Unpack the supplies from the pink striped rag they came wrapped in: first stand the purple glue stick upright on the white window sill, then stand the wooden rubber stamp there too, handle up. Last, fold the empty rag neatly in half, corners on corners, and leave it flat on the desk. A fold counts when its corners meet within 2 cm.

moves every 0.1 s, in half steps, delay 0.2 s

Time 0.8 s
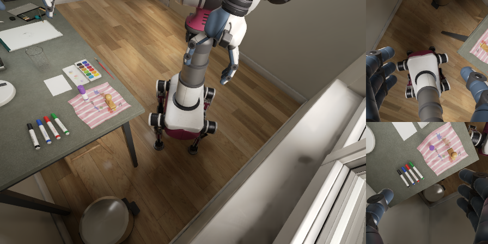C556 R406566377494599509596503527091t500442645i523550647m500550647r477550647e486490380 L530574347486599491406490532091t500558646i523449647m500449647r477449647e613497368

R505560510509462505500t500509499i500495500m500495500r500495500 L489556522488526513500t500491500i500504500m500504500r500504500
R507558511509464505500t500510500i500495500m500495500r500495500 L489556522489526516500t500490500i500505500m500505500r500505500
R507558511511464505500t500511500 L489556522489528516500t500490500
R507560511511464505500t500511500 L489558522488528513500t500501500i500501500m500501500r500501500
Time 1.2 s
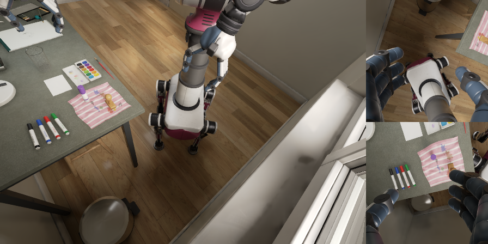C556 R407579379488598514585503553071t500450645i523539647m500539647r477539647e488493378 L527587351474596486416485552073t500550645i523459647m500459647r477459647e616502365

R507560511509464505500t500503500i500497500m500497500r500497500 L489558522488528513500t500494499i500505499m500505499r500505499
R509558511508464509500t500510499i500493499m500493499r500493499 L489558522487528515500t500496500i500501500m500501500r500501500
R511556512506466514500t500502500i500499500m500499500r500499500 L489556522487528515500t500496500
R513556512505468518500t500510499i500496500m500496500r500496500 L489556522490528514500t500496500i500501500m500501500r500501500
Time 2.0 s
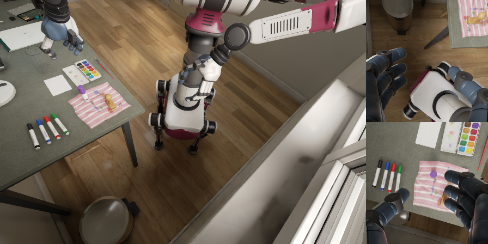C556 R411606384462591514544505590053t500464645i523534646m500534646r477534646e489496376 L522613362447584487451483585060t500540645i523463647m500463647r477463647e620524358

R511554518504468520500e340460540 L488558519487528515500
R512552516504468520500 L487558521488528513500
R511552512503466520500 L488558519488528513500
R513554512502466521500 L491558518487526515500
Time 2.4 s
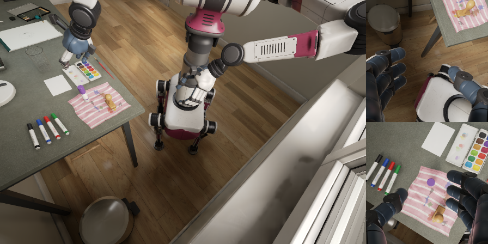C556 R413618388446584507520505598055t500463645i523536646m500536646r477536646e463491382 L519625367437577492472487595060t500540645i523462647m500462647r477462647e623540356

R513556514502468521500 L491558518487526515500
R512556516503468520500 L490558520488528513500
R510556515503468520500 L488556519488528513500
R510548515503472518500 L490548518490522512500
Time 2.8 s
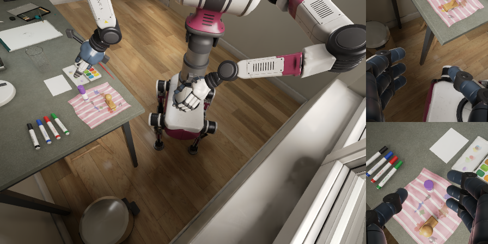C556 R416629391434575494495504600055t500463645i523536646m500536646r477536646e455509373 L517638371428569499493494600060t500540645i523462647m500462647r477462647e624555357

R509538513502478513500 L494536513493516508500
R506524508502486507500 L496522507496510505500
R501510502501494502500
hold
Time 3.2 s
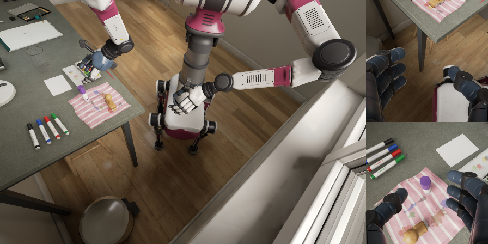C556 R417637393429569485479500598055t500463645i523536646m500536646r477536646e457524367 L515645374424565505506499600060t500540645i523462647m500462647r477462647e624563358

hold
R500502500499498502500t500501500i500499500m500499500r500499500
R494520498498494508500t500505500i500495500m500495500r500495500
R489538495496490513500e506572487
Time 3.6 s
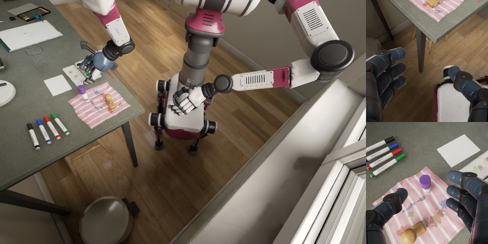C556 R417638393429568484477500597055t500463645i523536646m500536646r477536646e458527366 L515646374424564505507500600060t500540645i523462647m500462647r477462647e624564359

R483552493495486517500t500505500i500495500m500495500r500495500e509598490
R481560494494484519500t500502500i500499500m500499500r500499500e512610495
R479554492496488513500t500509498i500495499m500495499r500495499
R478542491496494505500t500502500i500499500m500499500r500499500
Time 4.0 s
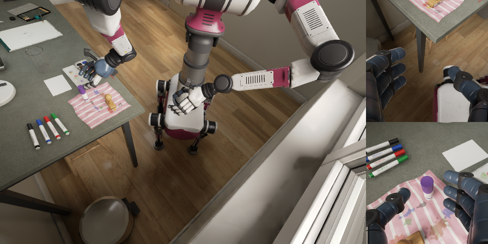C556 R414648391423558474468500595046t500468645i523531646m500531646r477531646e460547364 L515646374424564505507500600060t500540645i523462647m500462647r477462647e624564359

R476532491t500508499i500495500m500495500r500495500
R476528491500500500500t500498501i500500501m500500501r500500501
R485516495
hold
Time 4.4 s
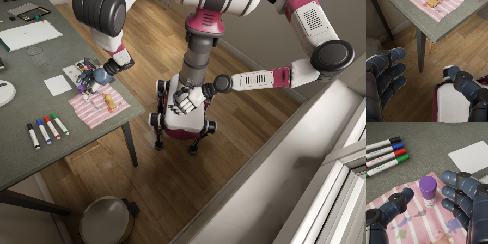C556 R409655390422556471465500594038t500473644i523528646m500528646r477528646e459554365 L515646374424564505507500600060t500540645i523462647m500462647r477462647e624564359

Rr500501500
hold
Rt500504500i500495500m500495500r500495500
Rt500510500i500489500m500489500r500490500
Rt500504499i500498499m500498499r500498499
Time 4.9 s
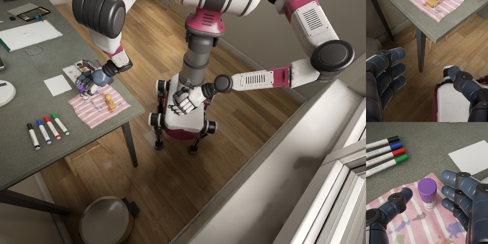C556 R408656389422556472466500594040t500470645i523528647m500528647r477528647e458556365 L515646374424564505507500600060t500540645i523462647m500462647r477462647e624564359

Rt500512497i500494498m500494498r500494498
Rt500505500i500496500m500496500r500496500
Rt500508498i500494499m500494499r500495499
Rt500514495i500492498m500491498r500492498
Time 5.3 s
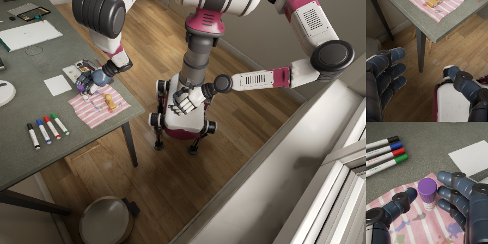C556 R408656389422556472466500594025t500479644i523521646m500521646r477522646e458556365 L515646374424564505507500600060t500540645i523462647m500462647r477462647e624564359

Rt500518492i500490497m500488496r500490497
R500498500t500514494i500493498m500489496r500494498
R500484500t500512495i500493498m500487496r500495499
R501466498t500510497i500494499r500498500
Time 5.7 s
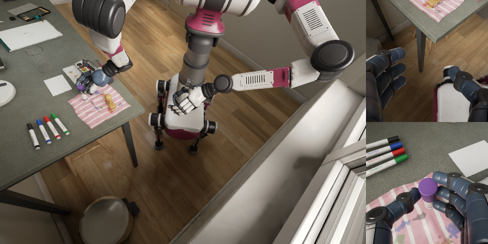C556 R408656389422556472466500594020t500484643i523516645m500521646r477514644e458556365 L515646374424564505507500600060t500540645i523462647m500462647r477462647e624564359

R501450498t500509498i500495499m500488497r500499501e497452497
R500442500t500508498i500496499m500489497r500500501e496446499
R498450501t500507498i500498500m500492498r500502501e498452499
R498462499t500504498i500499500m500493498r500503500e499466502
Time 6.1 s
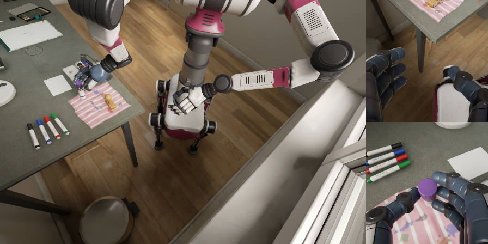C556 R408648389422556472466500594020t500483644i523516646m500520647r477513645e458549364 L515646374424564505507500600060t500540645i523462647m500462647r477462647e624564359

R500480500t500502499i500499500m500494498r500503500
Rt500501500i500501500m500495499
Rt500501500r500502501
hold
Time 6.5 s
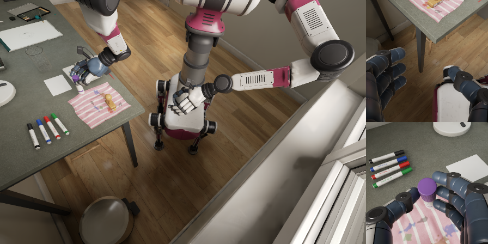C556 R408642389422556472466500594021t500481644i523516646m500520647r477516645e458541364 L515646374424564505507500600060t500540645i523462647m500462647r477462647e624564359

Ri500499499
R501496498t500503499i500498500m500494499r500499500
R500474487
R500450473
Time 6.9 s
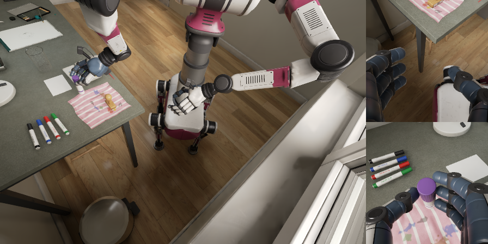C556 R408642389422556472466500594022t500481644i523517646m500520647r477517646e458541364 L515646374424564505507500600060t500540645i523462647m500462647r477462647e624564359

R507432456m500495498
R517422442500496500500t500502500i500500499m500496498e538396513
R528426433500484500500t500501500i500501500r500501500e543404517
R539438426500472500500m500497499e545424517
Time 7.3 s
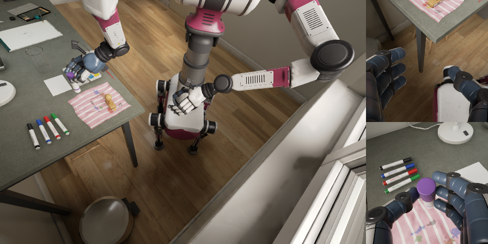C556 R409630382423556471465500594021t500481644i523516646m500520647r477516646e462529365 L515646374424564505507500600060t500540645i523462647m500462647r477462647e624564359

R548450420499466502500e547440516
R555460418499466502500
R559464419500466500500
R560466418500466500500
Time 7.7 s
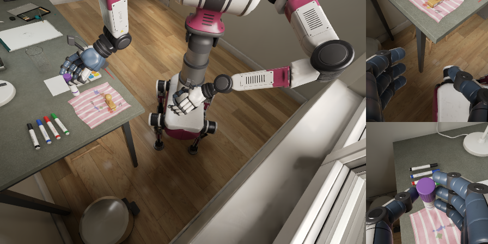C556 R419617363431556454445500583022t500480645i523517646m500520647r477517646e474509369 L515646374424564505507500600060t500540645i523462647m500462647r477462647e624564358

R559466419498466499500
R559466419498466499500
R562466423500464500500
R566468426500462500500e501460525
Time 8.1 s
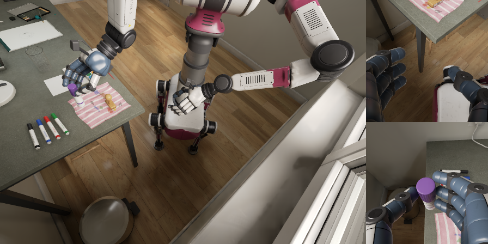C556 R432609345444556438426500567022t500480645i523517646m500520647r477517646e484500373 L515646374424564505507500600060t500540645i523462647m500462647r477462647e624564358

R571470429501462498500e433454530
R574472432501462498500e371458535
R577472437499462498500e354476536
R582472441498462499500e367498534
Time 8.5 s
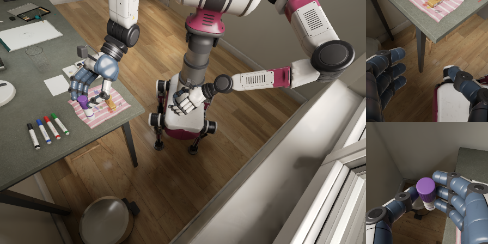C556 R448603329463557426410499544022t500480645i523517646m500520647r477517646e473491380 L515646374424564505507500600060t500540645i523462647m500462647r477462647e624564359

R587474444498462499500e392512527
R589474447499464498500e418520517
R591478452499464498500e444522506 L500500500
R593480454501466498500e465522498
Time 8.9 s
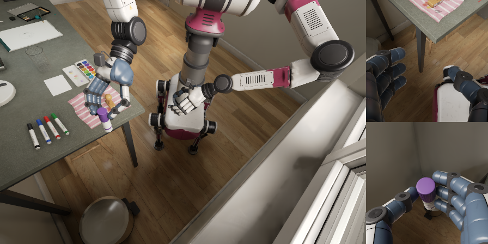C556 R467597317484556419402499519022t500480645i523517646m500520647r477517646e452492385 L515646374424564505507500600060t500540645i523462647m500462647r477462647e624564359

R595482459500466500500e481520492
R599484462499466498500e495520488
R599484467499468498500e506518485
R599486469501468498500e516516482
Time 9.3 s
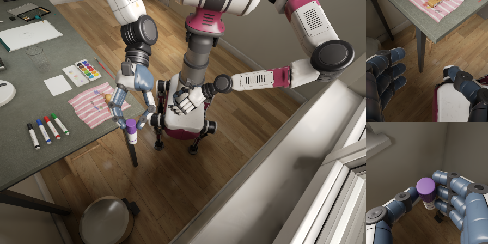C556 R488593307504556417400499494022t500480645i523517646m500520647r477517646e449495384 L515646374424564505507500600060t500540645i523462647m500462647r477462647e624564359

R602488472501468498500e523514480
R604488474501470498500e525518478
R603490476500470500500e523522478
R601490476500468500500e524524476
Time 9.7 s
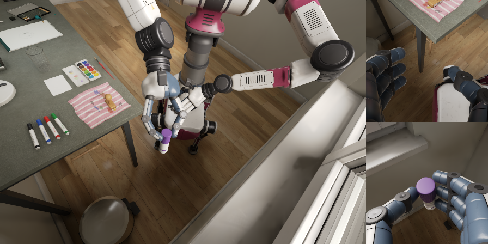C556 R507590301521556420403500474022t500480645i523517646m500520647r477517646e453497381 L515646374424564505507500600060t500540645i523462647m500462647r477462647e624564359

R601490476501466498500e528524477
R603490476501466498500e532526476
R603490476501466498500e538528476
R603488476501468498500e543528475
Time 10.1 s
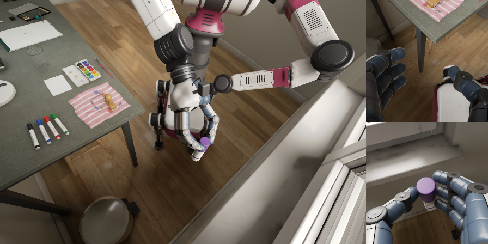C556 R530588296539556427412499452022t500480645i523517646m500520647r477517646e460501376 L515646374424565505507500600060t500540645i523462647m500462647r477462647e624564359

R603490476501468498500
R604490474501468498500
R596498472501470498500
R588506470501474498500
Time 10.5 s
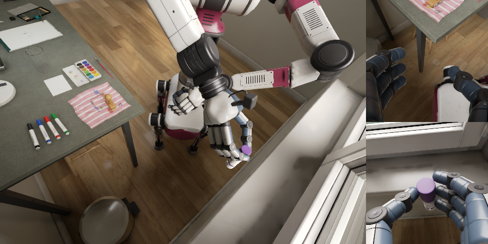C556 R553585290556556439426500433022t500480645i523517646m500520647r477517646e470506371 L515646374424564505507500600060t500540645i523462647m500462647r477462647e624564359

R577516466
R566524467498496499500
R555528470
R541524475
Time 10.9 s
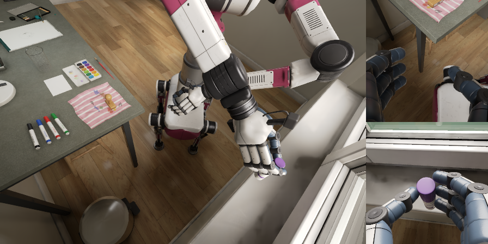C556 R571587284564556448437500422022t500480645i523517646m500520647r477517646e484515366 L515646374424565505507500600060t500540645i523462647m500462647r477462647e624564359

R522516483501502498500
hold
hold
hold
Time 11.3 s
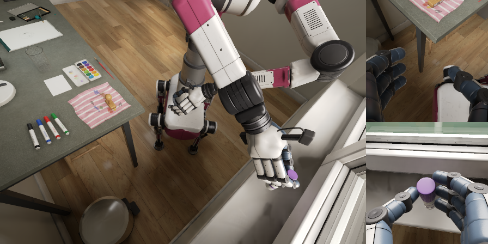C556 R578591279565556448437500422022t500480645i523517646m500520647r477517646e495523365 L515646374424564505507500600060t500540645i523462647m500462647r477462647e624564359

hold
R502518499
R502532499
R502534499
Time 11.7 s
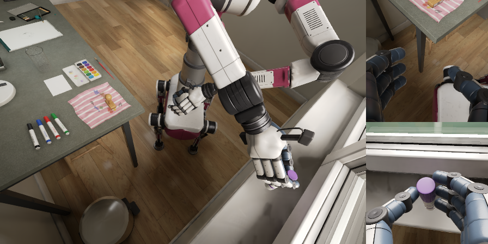C556 R578591279564556448437500422022t500480645i523517646m500520647r477517646e495523365 L515646374424564505507500600060t500540645i523462647m500462647r477462647e624564359

R501526498
R500524500
R500522500
R498512499
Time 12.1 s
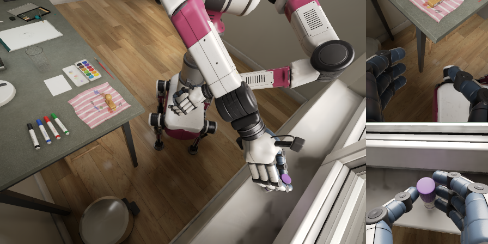C556 R579598279565556448437500422022t500480645i523517646m500520647r477517646e495530364 L515646374424564505507500600060t500540645i523462647m500462647r477462647e624564359

hold
hold
hold
Rm500498500
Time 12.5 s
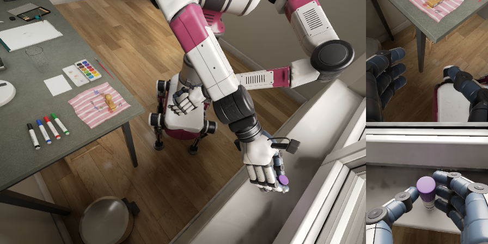C556 R578600279565556448437500422022t500480645i523517646m500520647r477517646e495531363 L515646374424564505507500600060t500540645i523462647m500462647r477462647e624564359

Rt500501500m500499500
Rt500499500i500501500m500501500r500501500
Rt500497500i500502500m500502500r500503500
Rt500496500i500504500m500503500r500504500
Rt500495500i500505500m500504500r500505500
Rt500489500i500513500m500511500r500512500
Rt500485500i500516500m500514499r500516500
hold
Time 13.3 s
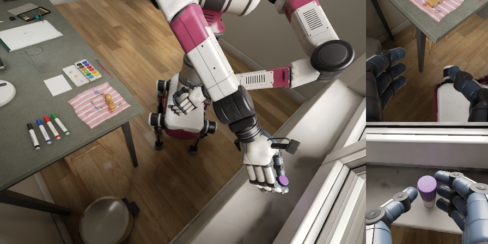C556 R578600279564556448437500422029t500476645i523521646m500523647r477521646e495531363 L515646374424564505507500600060t500540645i523462647m500462647r477462647e624564359

hold
Rm500503500
hold
Ri500501500
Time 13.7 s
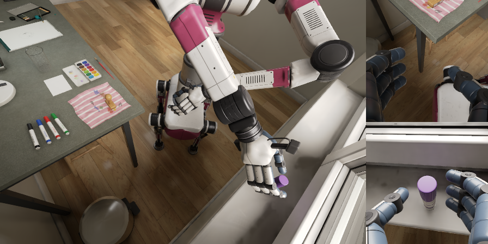C556 R578600279564556448437500422055t500463645i523535646m500536646r477536646e495531363 L515646374424564505507500600060t500540645i523462647m500462647r477462647e624564359

hold
R500498500
hold
R498496501
R486478511
R473460519
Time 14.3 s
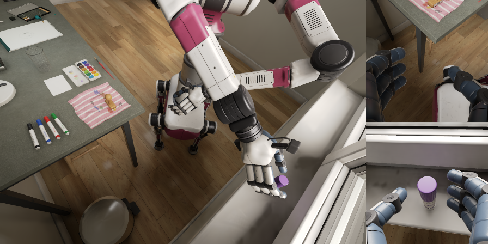C556 R578599279564556448437500422058t500462645i523537646m500537646r477537646e495530363 L515646374424564505507500600060t500540645i523462647m500462647r477462647e624564359

R457450527
R443452531500504500500
R424468532502514501500
R409488532502526501500
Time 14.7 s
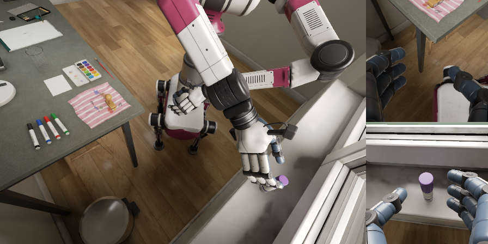C556 R571591283564556447436500423058t500462645i523537646m500537646r477537646e488522364 L515646374424564505507500600060t500540645i523462647m500462647r477462647e624564359

R400502529500532500500e422468517
R396510526500532500500
R396514526502530501500
R398514526502530501500
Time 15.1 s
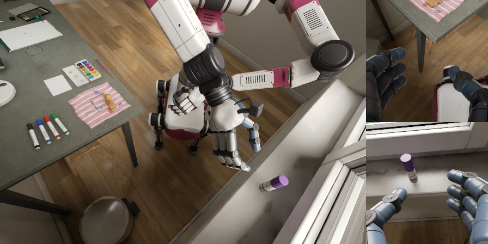C556 R552589290553555436423500436058t500462645i523537646m500537646r477537646e472511368 L515646374424564505507500600060t500540645i523462647m500462647r477462647e624564359

R398514526502532501500
R397514524502532501500
R395514523502532501500
R395514523499532502500
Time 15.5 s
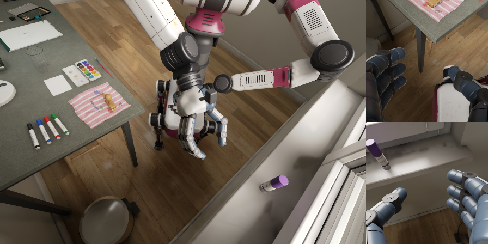C556 R529591296537556426410500455058t500462645i523537646m500537646r477537646e458509372 L515646374424564505507500600060t500540645i523462647m500462647r477462647e624564359

R396514526499534502500
R398516528502534501500
R401520531502536501500e457506519
R402522536500536500500e458512517
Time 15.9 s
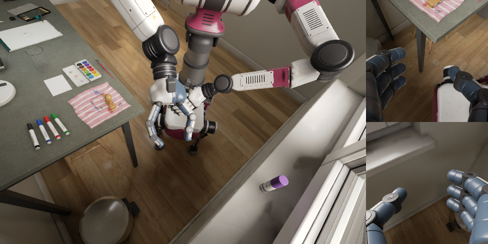C556 R507594302519556419403500477058t500462645i523537646m500537646r477537646e447507377 L515646374424564505507500600060t500540645i523462647m500462647r477462647e624564359

R405526541500538500500e464512515
R407526546499538502500e467514513
R414530552501538502500e474516509
R418534557502538501500e477522506
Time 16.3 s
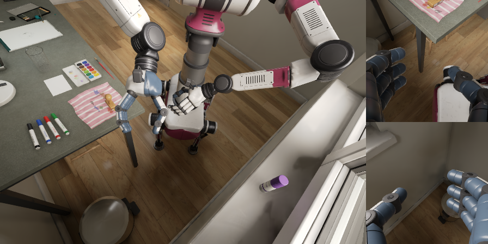C556 R486598310498556417400501503058t500462645i523537646m500537646r477537646e438509381 L515646374424564505507500600060t500540645i523462647m500462647r477462647e624564359

R424538561500540500500e479530500
R428540566499540502500e485534495
R435542571501540502500e490536491
R442546575502540501500e491542489
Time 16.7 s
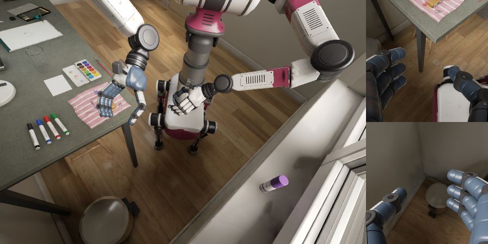C556 R469605323475556421405501531058t500462645i523537646m500537646r477537646e432513383 L515646374424564505507500600060t500540645i523462647m500462647r477462647e624564359

R450548579500538500500e498550485
R454550584499538502500e499558483
R462552587501538502500e516552473
R470554589502536501500e542540462
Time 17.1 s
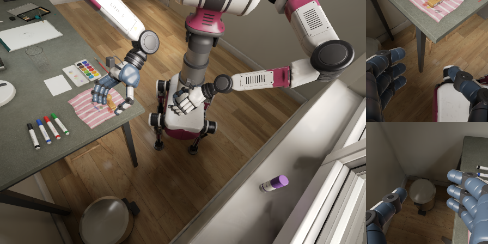C556 R457614340454556431417501555058t500462645i523537646m500537646r477537646e429522382 L515646374424564505507500600060t500540645i523462647m500462647r477462647e624564359

R476554589500536500500e564530452
R480554590499536502500e573538451
R484554591501534502500e578546454
R487554592502532501500e580552461
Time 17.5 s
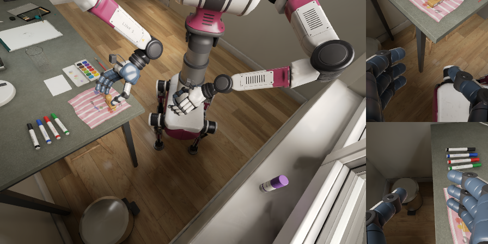C556 R451625359438556445434501575058t500462645i523537646m500537646r477537646e436531375 L515646374424564505507500600060t500540645i523462647m500462647r477462647e624564359

R490554591502532501500e579554467
R491552587502532501500e572556475
R493542573500528500500e543552488
R494532555500522500500
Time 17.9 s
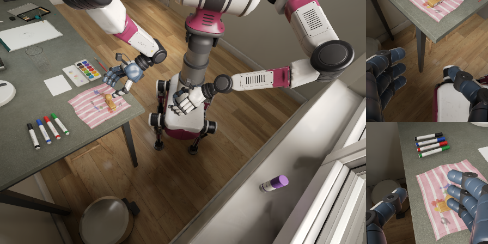C556 R448638381426556462455500589058t500462645i523537646m500537646r477537646e456544365 L515646374424564505507500600060t500540645i523462647m500462647r477462647e624564359

R495520530
R499508510502504501500
hold
hold
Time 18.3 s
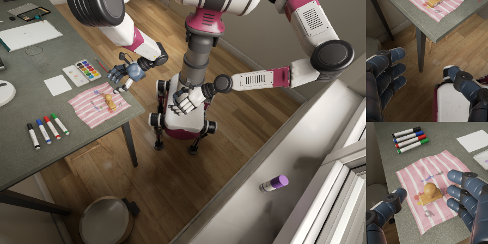C556 R447642389423556470464501593058t500462645i523537646m500537646r477537646e458551365 L515646374424564505507500600060t500540645i523462647m500462647r477462647e624564359

R494520498t500504500i500496500m500496500r500496500
R489542495t500505500i500495500m500495500
R485552494t500505500i500495500m500495500r500495500e494536505
R481552492t500503499i500499500m500499500r500499500e489536507
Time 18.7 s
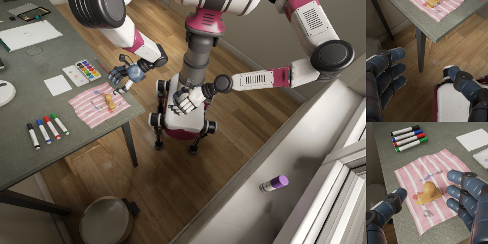C556 R446645388422556470464500593055t500463645i523535646m500535647r477535646e458552365 L515646374424564505507500600060t500540645i523462647m500462647r477462647e624564359

R478546491t500510498i500495499m500495499r500495500e489528507
R478536491t500503500i500499500m500499500r500499500
R478530491t500508499i500495500m500495500r500496500
R479524492t500497501i500500501m500500501r500500501
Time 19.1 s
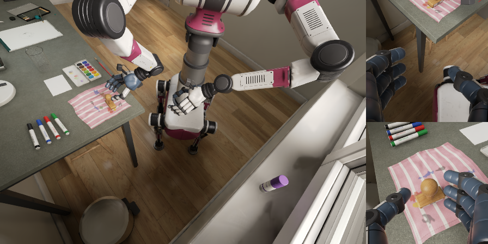C556 R442656387422556470464500593044t500470644i523531646m500531646r477531646e457560366 L515646374424565505507500600060t500540645i523462647m500462647r477462647e624564359

R487514496
Rm500501500r500501500
Ri500501500
Rt500499500
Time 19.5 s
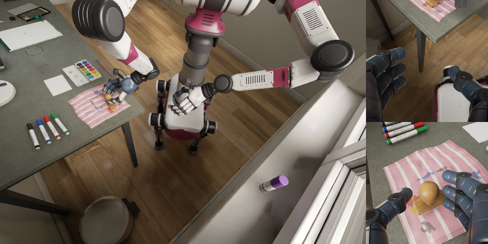C556 R438660385423556470464500593044t500468645i523530647m500530647r477530647e456562367 L515646374424564505507500600060t500540645i523462647m500462647r477462647e624564359

Rt500504500i500495500m500495500r500496500
Rt500511500i500489500m500489500r500488500
Rt500507498i500496499m500497499r500497499
Rt500502500i500497500m500498500r500498500
Rt500502500i500499500m500499500r500499500
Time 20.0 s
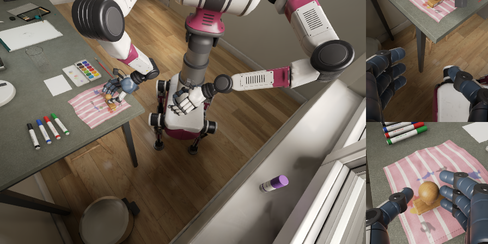C556 R438660385423556470464500593033t500473645i523524647m500524647r477524647e456562367 L515646374424564505507500600060t500540645i523462647m500462647r477462647e624564359

Rt500510498i500493499m500493499r500493499
Rt500502500i500497500m500497500r500498500
Rt500502500r500499500
Rt500508497i500496499m500494498r500497499
